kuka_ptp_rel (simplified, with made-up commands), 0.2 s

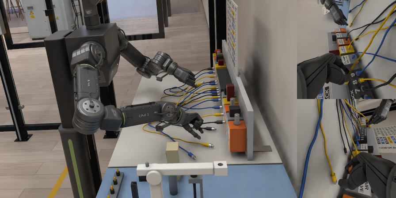R joints 19 69 -44 117 49 -27 -38, 490 -253 52, 62 -15 -77, 27 96 3, 19, tips 12 17 105, 12 61 105, 6 37 63, -8 34 56, -18 33 50. L joints 29 33 -52 133 4 -75 -14, 476 70 136, 69 30 -66, -43 90 -3, 0, tips 11 -33 105, 13 -48 106, 6 -37 54, -8 -36 49, -18 -34 44. Torso joints 778. Base. Camera 490 -1490 721, -14 92 -38, 99 11 -10

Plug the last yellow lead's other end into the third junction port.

R: PTP_REL {A1 0.03, A2 -0.45, A3 -0.37, A4 -0.60, A5 -0.02, A6 0.47, A7 -0.68}
